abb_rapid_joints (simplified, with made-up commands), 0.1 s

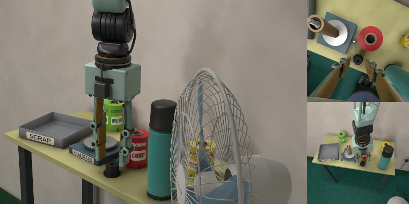R joints -28 63 101 1 16 -167, 712 371 61, 0 0 -100, 25 -97 0, 59. Torso joints 225. Camera -95 -478 590, 71 63 -31, 67 -74 3
MoveAbsJ [-28.4,62.8,100.7,0.7,16.4,-166.9], v10, fine, tool0;
g_MoveTo 58.5;
Set_torso [225.0];

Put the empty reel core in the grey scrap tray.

MoveAbsJ [-28.6,59.5,101.2,0.6,19.4,-166.6], v300, fine, tool0;
g_MoveTo 58.4;
